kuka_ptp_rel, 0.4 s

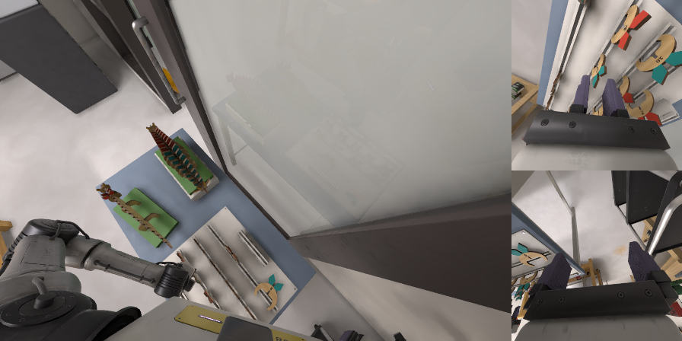R joints -66 21 19 133 -149 87 -139, -23 -370 184, -30 7 -95, -62 -77 14, 94. L joints 14 56 -103 132 12 -79 -10, 37 240 138, -13 8 -99, 96 -25 -15, 24. Torso joints 682. Camera 215 13 920, 36 9 -93, 24 -97 0

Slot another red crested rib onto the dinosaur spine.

R: PTP_REL {A1 0.07, A2 -0.03, A3 -0.11, A4 -0.07, A5 -0.07, A6 -0.03, A7 0.01}
L: PTP_REL {A1 -1.60, A2 -14.87, A3 -4.47, A4 -6.23, A5 -0.74, A6 -7.64, A7 -6.86}
